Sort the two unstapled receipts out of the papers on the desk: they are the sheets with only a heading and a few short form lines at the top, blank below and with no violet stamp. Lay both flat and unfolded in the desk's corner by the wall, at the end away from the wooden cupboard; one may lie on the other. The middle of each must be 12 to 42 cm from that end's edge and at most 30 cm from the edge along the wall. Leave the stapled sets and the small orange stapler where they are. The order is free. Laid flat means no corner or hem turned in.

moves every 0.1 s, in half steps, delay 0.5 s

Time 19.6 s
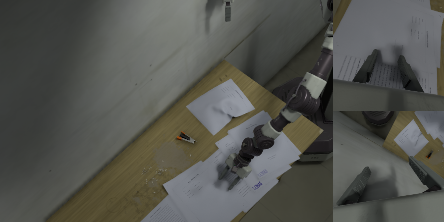C560 R527866581500600500498500400104e582775620 L512978424446572457438500578052e593881472

L503508504502500496490
L503506504501502498490
L503506504501502498490
L504504502501500498491
L505504504501500498493
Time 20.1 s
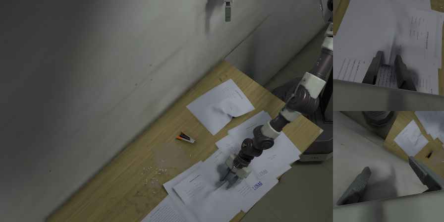C560 R528866581500600500498500400104e582775620 L511978424446572457438500578032e592882473

L505500504
L505488504500500500495
L505472503
L505446503
L505424504500502500500
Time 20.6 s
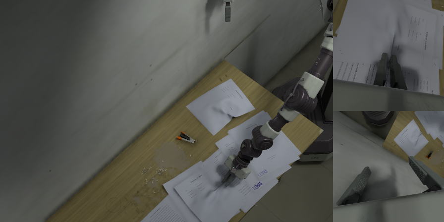C560 R527866581500600500498500400104e582775620 L511979423446573457438500578009e591883475

L504408511500506500500
L502402519500508500500
L503408526501512498500e526432459
L504420529501514498500
L505438527500512500500
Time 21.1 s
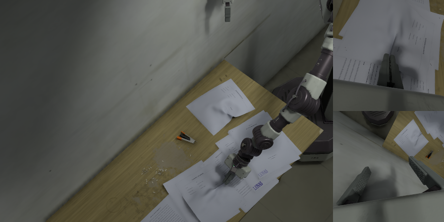C560 R527866581500600500498500400104e582775621 L511975424446573457438500578002e594878469

L503456521500510500500
L503478512
hold
L503498504
hold
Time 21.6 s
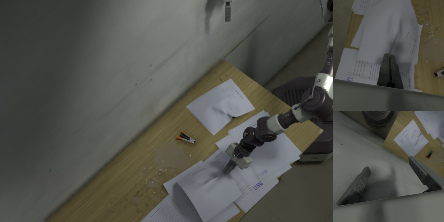C560 R527866581500600500498500400104e582775621 L512953428444573461444500583002e602861457

hold
hold
hold
hold
hold
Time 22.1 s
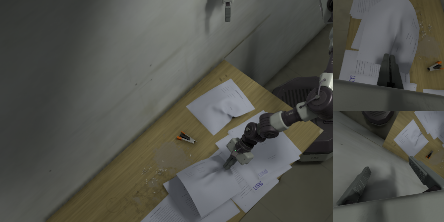C560 R527866581500600500498500400104e582775621 L512948430442573464447500585002e605857455

L502496505500502500500
L501496516500508500500
L502496532500514500500
L502496555500524500500
L503496572500532500500
L503496586501538498500
L502496592501542498500
L504496593500542500500
L506496594500542500500
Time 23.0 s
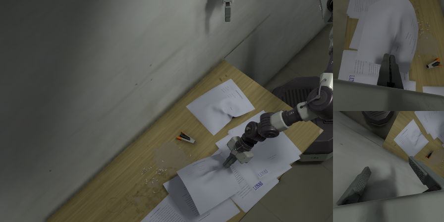C560 R527866581500600500498500400104e582775621 L512948433441573467452500587002e606857454

L506496594499542497500
L506496594499542497500
L506496594501542498500
L508496593501542498500e484498506
L508496593501542498500e479498507
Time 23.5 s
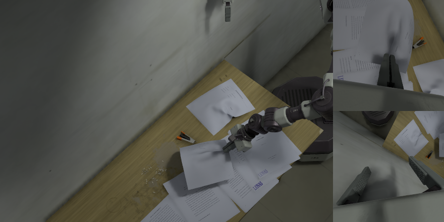C560 R527866581500600500498500400104e582775621 L512947453434574487481501598002e609855453

L508496593500542500500
L509496591501542498500
L510496594501542498500
L512498590499540497500
L515504589498540499500
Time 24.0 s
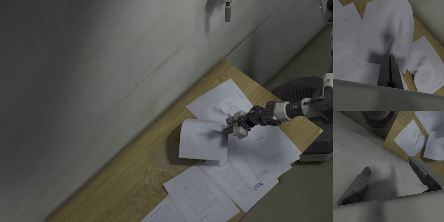C560 R527866581500600500498500400104e582775621 L513947477435575510517501598002e609855453

L515518587501542498500
L522538579501540498500
L524562552501526498500
L526580524500514500500
L527586504
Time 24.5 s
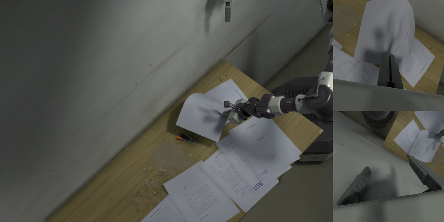C560 R527866581500600500498500400104e582775621 L515947499444576532551501586002e603856455

L528582498
L527566500e492536521
L525548503e495526515
L522534509
L522530509498500499536
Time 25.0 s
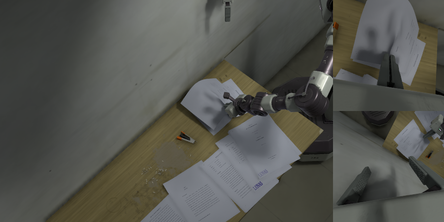C560 R527866581500600500498500400104e582775621 L520959515456577546572500569002e596863461

L513518504
hold
hold
L501496503
hold
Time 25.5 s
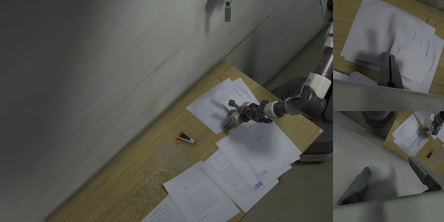C560 R527866581500600500498500400104e582775621 L526975515455576547572500569002e596871465

hold
hold
hold
hold
L508480497500500500505
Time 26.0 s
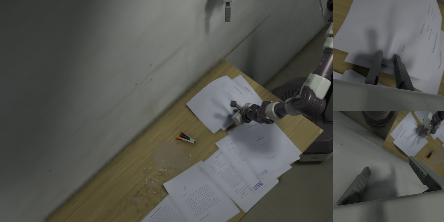C560 R527866581500600500498500400104e582775621 L527977516456577546572500569033e596873465

L513460491500500500517
L520432481
L527412476500500500521
L529400472
L530402475500502500513
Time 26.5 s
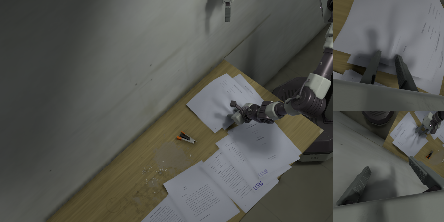C560 R527866581500600500498500400104e582775621 L527977516456577546572500569038e596873465

L523420480
L517444488
L509470495
hold
hold
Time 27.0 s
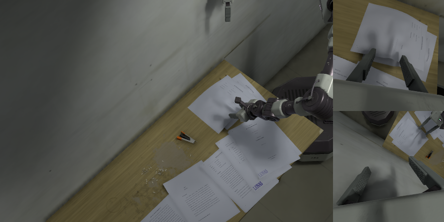C560 R527866581500600500498500400104e582775621 L532961511455577546572500569068e604861456

hold
hold
hold
hold
L504510511500500500460
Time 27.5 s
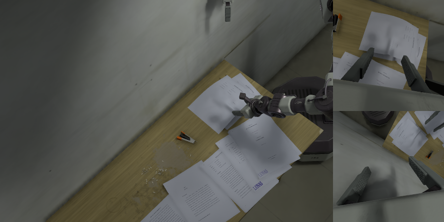C560 R527866581500600500498500400104e582775621 L536948507456577546573500569073e611853452

L506524521500500500460
L508534529500500500460
L508538533499500502460
L510540534499500502460
L510540534500500500460
L510540534500498500461
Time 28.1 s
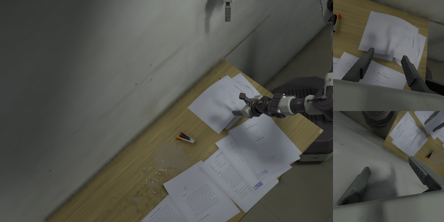C560 R527866581500600500498500400104e582775621 L536950508456577547573500569069e611853452

L508540533
L508540530
L506538525e477526520
L505536518
L502534510
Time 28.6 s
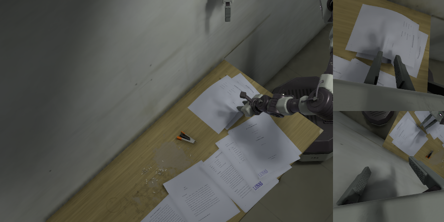C560 R527866581500600500498500400104e582775621 L537960516456577547573500569026e607860455

L502532501
L498526499
L497524496
L495524496
L495524496
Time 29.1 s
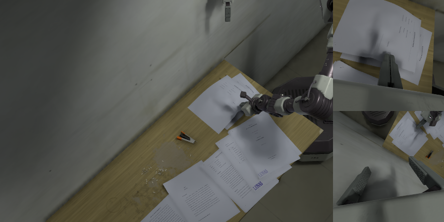C560 R527866581500600500498500400104e582775621 L538970522455577546572500569000e602867459

L497522496
L499516497
hold
hold
hold
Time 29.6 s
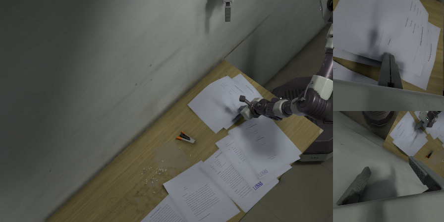C560 R527866581500600500498500400104e582775621 L537977521455576546572500569000e600872462

hold
L503484499
L505466498500500500513
L508440493
L516422485500500500540
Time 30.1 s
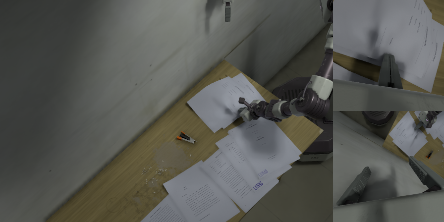C560 R527866581500600500498500400104e582775621 L537980521455577546572500569000e600874464

L521408475
L527406471500502500540
L528410469500502500540
L525416472500500500540
L518434477500500500532
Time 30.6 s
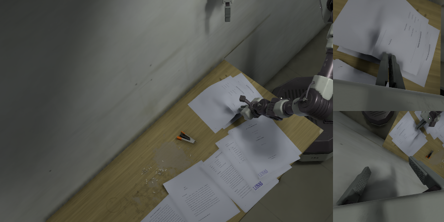C560 R527866581500600500498500400104e582775620 L538972519455577546572500569010e601870461

L513454486
L507476495
L503490499
hold
hold
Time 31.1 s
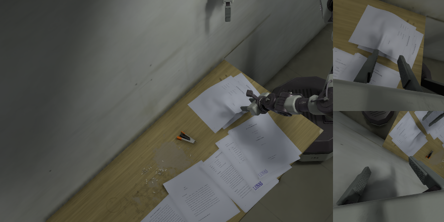C560 R527866581500600500498500400104e582775621 L544950512455577546572501569055e614855451

hold
hold
hold
hold
hold
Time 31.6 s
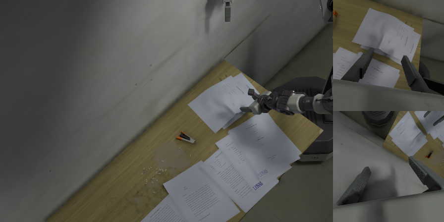C560 R527866581500600500498500400104e582775621 L545946510455577546572501569073e618851449

hold
hold
hold
hold
hold
